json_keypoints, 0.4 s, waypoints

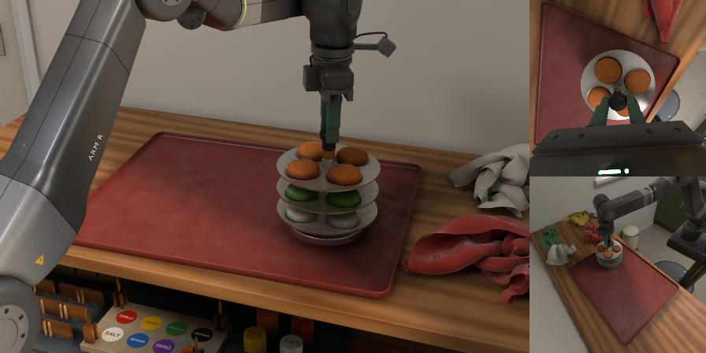R 369 592 195, 0 0 -100, 34 -94 0, 32. Base. Camera 502 -521 702, -19 86 -47, 98 21 -1
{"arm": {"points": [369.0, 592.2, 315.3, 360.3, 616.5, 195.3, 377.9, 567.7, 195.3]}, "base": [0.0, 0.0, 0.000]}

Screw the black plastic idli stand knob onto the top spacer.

{"arm": {"points": [369.5, 591.8, 313.4, 379.6, 610.1, 193.4, 359.4, 573.0, 193.5]}, "base": [-0.2, 0.0, 0.000]}
